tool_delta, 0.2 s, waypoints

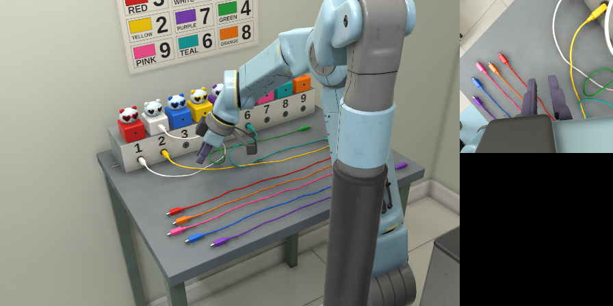R -98 570 915, -50 86 0, -1 0 100, 18. Base. Camera 666, -3 52 85, 100 5 0

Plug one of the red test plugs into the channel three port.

R516458529513500478500 B500500500
